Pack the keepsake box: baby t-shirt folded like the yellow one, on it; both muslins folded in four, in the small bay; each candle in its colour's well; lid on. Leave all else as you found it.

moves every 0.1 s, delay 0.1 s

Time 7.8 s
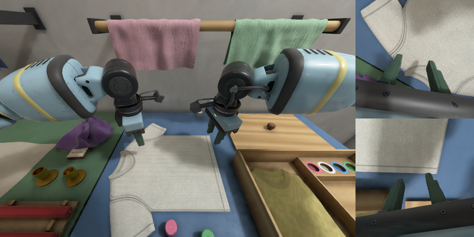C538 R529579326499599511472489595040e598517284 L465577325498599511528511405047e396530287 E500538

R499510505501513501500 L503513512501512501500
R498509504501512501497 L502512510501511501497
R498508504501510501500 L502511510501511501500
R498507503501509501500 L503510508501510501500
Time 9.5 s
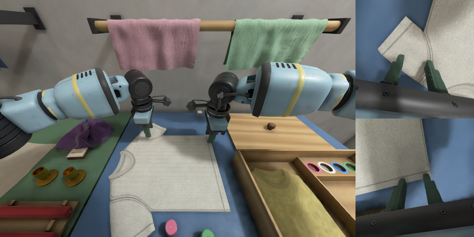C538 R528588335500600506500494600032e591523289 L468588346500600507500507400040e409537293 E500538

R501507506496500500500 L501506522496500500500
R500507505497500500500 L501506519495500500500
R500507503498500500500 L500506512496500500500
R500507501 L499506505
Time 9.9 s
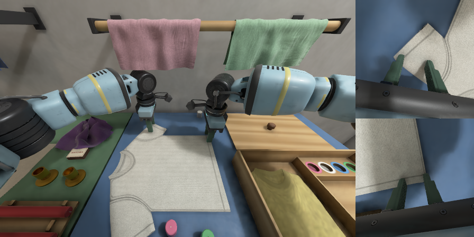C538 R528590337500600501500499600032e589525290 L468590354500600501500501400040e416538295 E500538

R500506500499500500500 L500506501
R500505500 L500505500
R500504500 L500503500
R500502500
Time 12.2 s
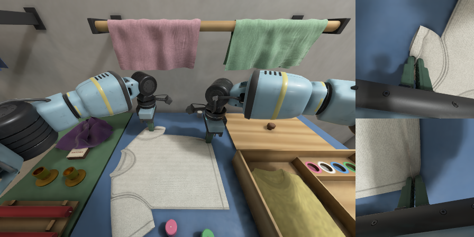C538 R528593334500600500501500600004e590526290 L468593352500600500500500400004e415540295 E500538

R500501498e500496499 L500502497
R501501499500500500490
hold
hold
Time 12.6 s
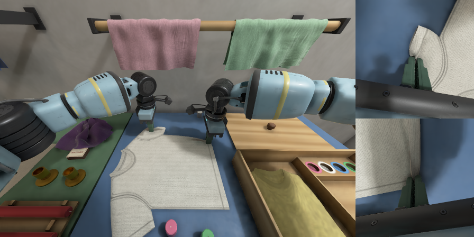C538 R528593334500600500500500600003e590525290 L468592351500600500500500400004e414540295 E500538

hold
R500500500502500500500 L500500498502500500500
R500499500504500500500 L500499498504500500500e491495497
R500498500505500500500 L499497498506500500500
R500497500506500500500 L500495497507500500500
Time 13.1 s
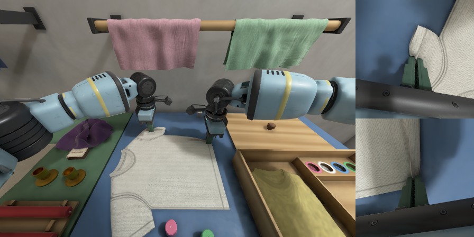C538 R528593334500600503500497600003e591524290 L468592351500600503500503400004e413539294 E500538

R500496500506500500500 L500493496508500500500
R500495500507500500500 L500492494508500500500
R500496499507500500500 L500490493508500500500
R500496499508500500500 L500489491508500500500
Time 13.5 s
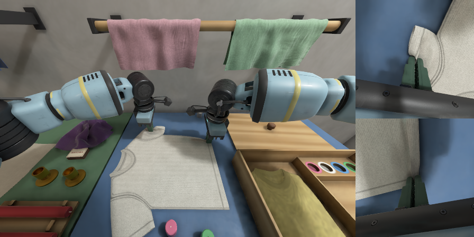C538 R528591334500599513500487599003e594522288 L468589348500599516500516401004e406536292 E500538

R500496499508500500500 L500487488508500500500
R500495498508500500500 L500485485508500500500
R500495497509500500500 L500485482509500500500
R500496497510500500500 L500487479509500500500
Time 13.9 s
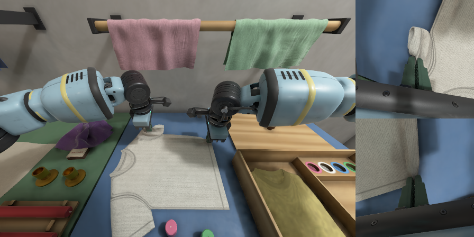C538 R528589333500597525500475597003e597520286 L468583343500596528500528404003e399533289 E500538

R500496496510500500500 L500488474508500500500e484491491
R500496495510500500500 L500489471508500500500e485491491
R500498495510500499500 L500494470508500500500e487494492
R500499495510500499500 L501499471508500500500e491496494
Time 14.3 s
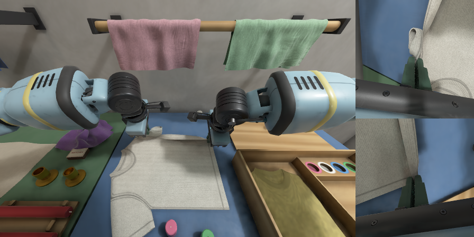C538 R528588331500592539500461592003e599518284 L468579331500591541500541409003e393531285 E500538

R500500496510500500500 L501504473507500500500
R501500496509500500500 L500508474506500500500
R501501496509500500500 L500510476505500500500
R500501496508500500500 L500510479505500500500
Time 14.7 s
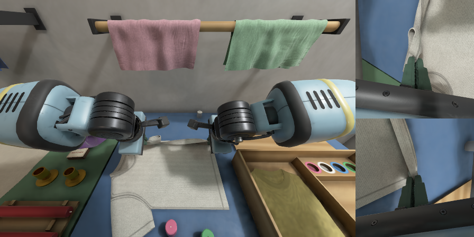C538 R529588329500586552500448586003e600518283 L468581320500587550500550413003e390531284 E500538

R499502496507500500500 L500511483505500500500
R499502496506500500500 L500511486504500500500
R500502497505500500500e498498500 L500511488503500500500
R501503497504500500500e499499500 L500510490503500500500
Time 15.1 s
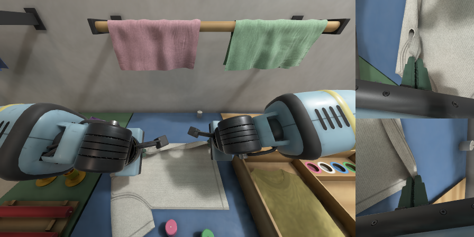C538 R528588327500580560500440580003e600518283 L468585313500583556500556417003e390534284 E500538

R500502498504500500500 L500509492
R500502498504501500500 L500508493502500500500
R500502499 L501505496
hold
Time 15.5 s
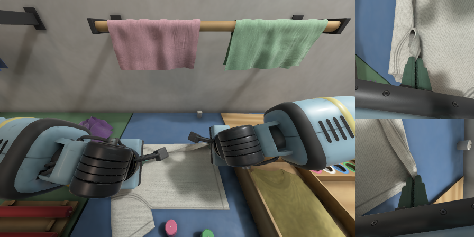C538 R528589326500577564501436577003e600519284 L468589309500581558500558419003e391536285 E500538

L500500500
hold
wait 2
R500499500499500500511 L500500500499500500511
R500499500498500500521 L500499500498500500521
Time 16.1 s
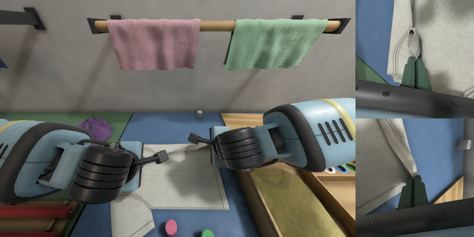C538 R528589326500577564501436577003e600519284 L468589309500581558500558419003e391536285 E500538

R500499498498500500500 L500499499497500500500
R500499496498500500500 L500500497496500500500
R500499495497500500500 L500500495496500500500
R500499495496500500500 L500500494495500500500
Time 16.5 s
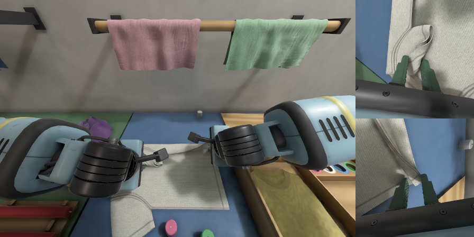C538 R528589325500579562501438579024e600518283 L468589308500584554500554416024e391536285 E500538

R500499494495500500500 L500500493494500500500e499494499
R500499492494500500500 L500499492494500500500e499494499
R500499490494500500500 L500498491493500500500
R500499488493499500500 L500499490492500500503
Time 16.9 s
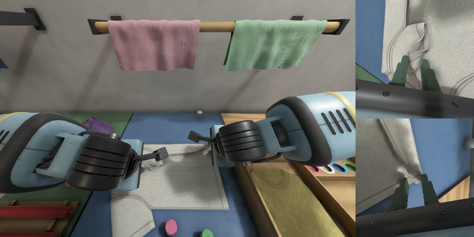C538 R528589323500583556501444583024e600518283 L468589305500588548500548412024e390535284 E500538

R500497487489500500500 L500497489490500500500
R500495485485500500503 L499495488488500500503
R499492484483500500500 L499492488487500500500
R499490482482500500500 L498490488487500500503
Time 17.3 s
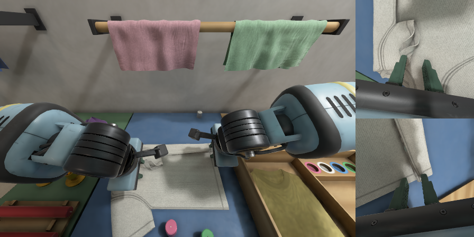C538 R529588317500591543500457591027e601516282 L468587301500594535500535406030e390534284 E500538

R500488482483500500500e500491496 L498488488487500500500
R500487483485500500503e499493497 L498487489488500500503
R500487484487500500500e500496498 L498488490490500501500
R500489486489500501500 L499490493492500500500
